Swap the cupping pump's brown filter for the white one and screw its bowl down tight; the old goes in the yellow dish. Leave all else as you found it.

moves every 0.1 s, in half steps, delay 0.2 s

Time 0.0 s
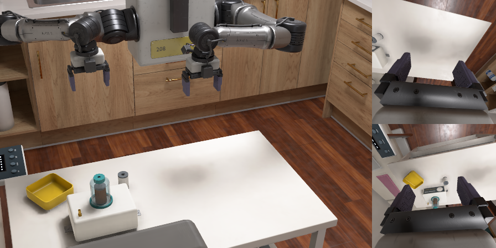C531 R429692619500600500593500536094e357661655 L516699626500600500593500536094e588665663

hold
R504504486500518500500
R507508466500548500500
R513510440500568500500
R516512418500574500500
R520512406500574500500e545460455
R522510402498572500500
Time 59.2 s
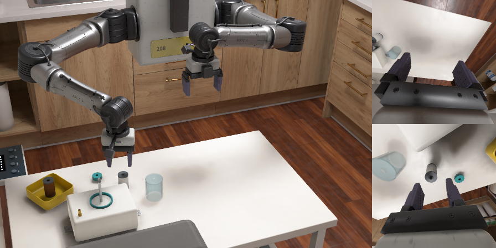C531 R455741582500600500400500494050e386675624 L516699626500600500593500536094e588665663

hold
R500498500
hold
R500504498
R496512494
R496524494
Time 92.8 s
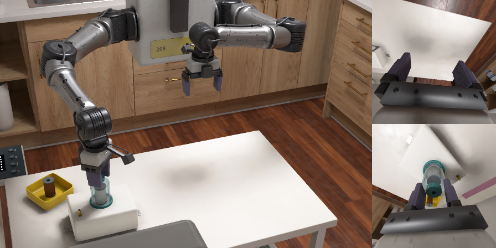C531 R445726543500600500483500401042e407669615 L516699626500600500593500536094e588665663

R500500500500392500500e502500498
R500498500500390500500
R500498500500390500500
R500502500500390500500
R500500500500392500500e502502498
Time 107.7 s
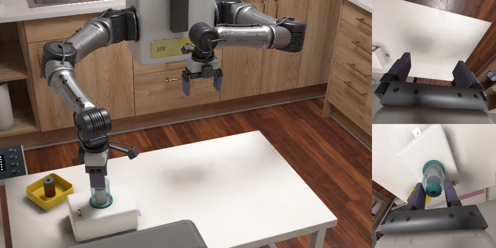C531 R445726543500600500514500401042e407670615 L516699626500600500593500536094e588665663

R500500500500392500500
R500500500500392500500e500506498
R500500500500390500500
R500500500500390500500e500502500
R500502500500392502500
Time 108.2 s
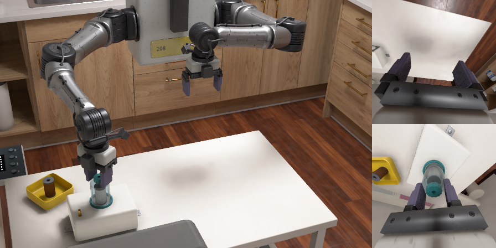C531 R445726543500600500591500458042e407671615 L516699626500600500593500536094e588665663

R500500500500392500500
R500500500500392500500e500498500
R500500500500392500500
R502498500500390500500
R500502500500390500500
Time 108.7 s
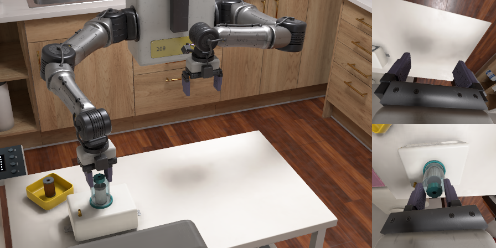C531 R445726543500600500584500555042e407672615 L516699626500600500593500536094e588665663

R500500500500392500500e500502500
R500500500500392500500
R500500500500392500500
R498502500500392500500e500502500
R500500500498390500500
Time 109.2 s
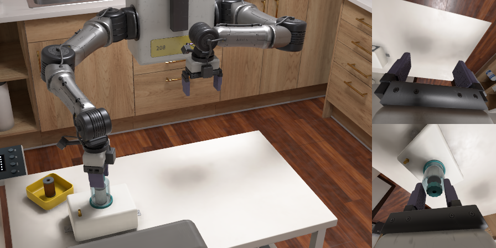C531 R445726543500600500498500600042e407673615 L516699626500600500593500536094e588665663

R500498500498390500500
R500498500500392500500e502500498
R500500500500392500500
R500500500500392500500
R500502500500394500500e500500502
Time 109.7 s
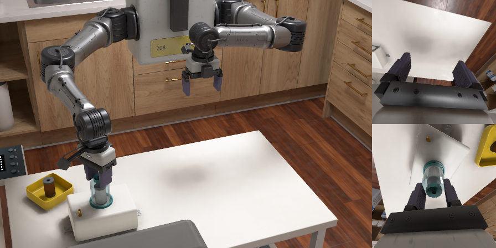C531 R445726543500600500414500552042e407673615 L516699626500600500593500536094e588665663

R500500500500428500500
R500498500500470500500
hold
hold
R500502500498502500481
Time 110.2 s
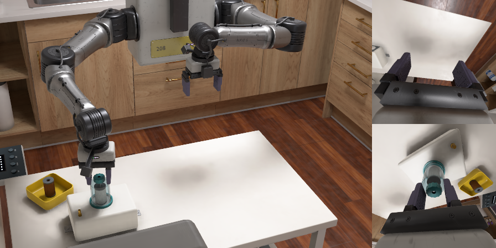C531 R445726543500600500400500491042e407673615 L516699626500600500593500536094e588665663

hold
R500500500500500500500
hold
hold
hold
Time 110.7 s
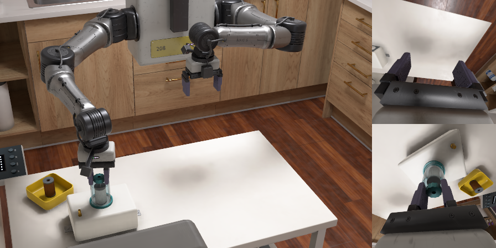C531 R445726543500600500400500491031e406673615 L516699626500600500593500536094e588665663

R500500500500504500500
R500500500500536500500
R500500500500578500490
R500500500500602500500
R500500500500608500500e502492500
R500500500500610500500
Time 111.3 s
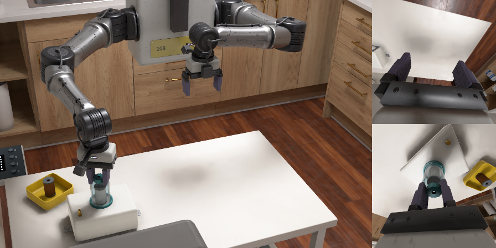C531 R445726543500600500402500519030e406674615 L516699626500600500593500536094e588665663

R500500500500610500500
R500500500500610500500
R500500498500608500500e502492502
R500500498500608500500
R500500498500610500500
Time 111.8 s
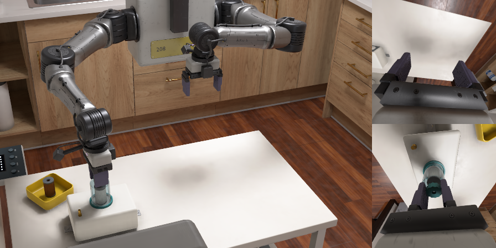C531 R445726543500600500464500593030e407673615 L516699626500600500593500536094e588665663

R500500498500610500500
R500500498500610500500e500496502
R500500498498610500500
R500500498498608500500
R500500498498608500500e500496500
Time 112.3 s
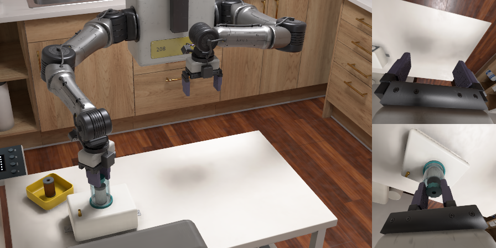C531 R445726543500600500560500580030e407672615 L516699626500600500593500536094e588665663

R500500498498610500500
R500500498498610500500
R500500498498610500500e502494498
R500500498498610500500
R500500498498608500500
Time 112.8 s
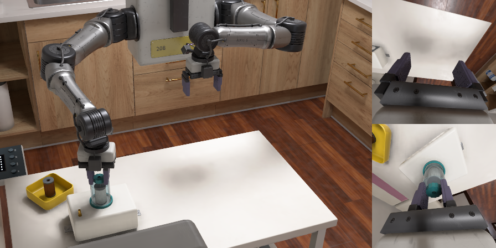C531 R445726543500600500600500491030e407672615 L516699626500600500593500536094e588665663

R500500498500592500500
R500500498500574500500e502490502
R500500498500564500500
R500500498500562500500
R500500498500564500500
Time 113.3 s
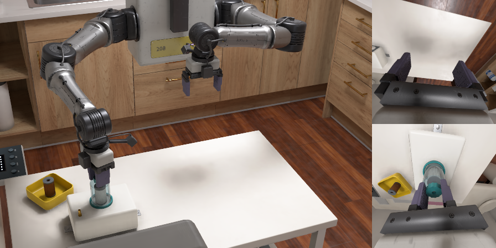C531 R445726543500600500556500417030e407670615 L516699626500600500593500536094e588665663

R500500498500564500500
R500500498500544500500
R500500498500522500500
hold
hold
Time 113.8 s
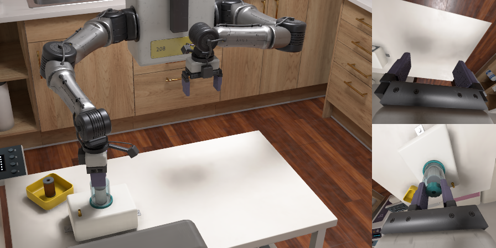C531 R445726543500600500511500401030e407670615 L516699626500600500593500536094e588665663

R500500500500500500500
hold
hold
hold
R500500498500500500530
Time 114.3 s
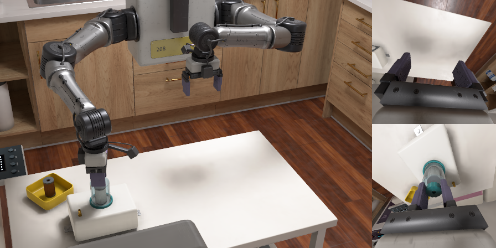C531 R445726543500600500508500400030e407670615 L516699626500600500593500536094e588665663

hold
hold
hold
R500500500
hold
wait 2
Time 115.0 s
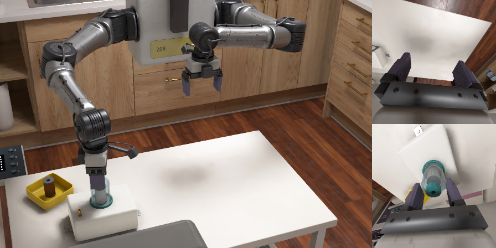C531 R445726543500600500508500400055e407670615 L516699626500600500593500536094e588665663

R500492500
R502470500498504500500
R502444502
R500426512
R499418528
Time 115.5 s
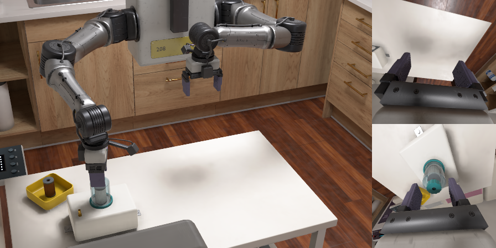C531 R445722543500600499507499400060e407669615 L516699626500600500593500536094e588665663

R497426552e454456523
R495442568
R495466568
R497486554
R499496530
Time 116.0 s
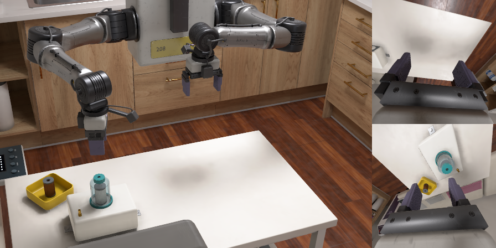C531 R444704555500600499507499400060e397659620 L516699626500600500593500536094e588665663

hold
R500500500
hold
hold
R500500500
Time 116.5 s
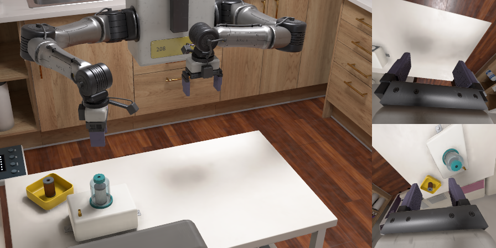C531 R444703560500600499507499400060e391658623 L516699626500600500593500536094e588665663

hold
hold
hold
hold
hold
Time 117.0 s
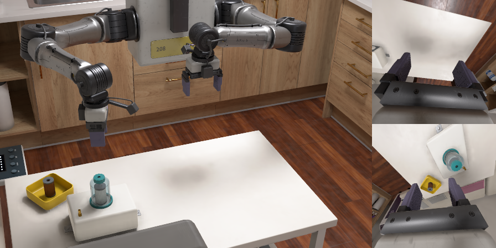C531 R444703560500600499507499400060e391658623 L516699626500600500593500536094e588665663

hold
hold
hold
hold
hold
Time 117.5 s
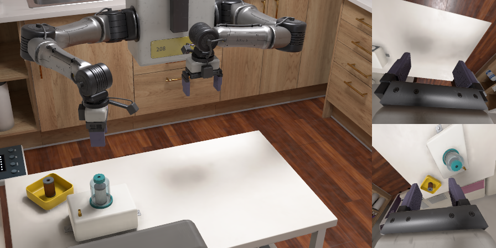C531 R444703560500600499507499400060e391658623 L516699626500600500593500536094e588665663

done
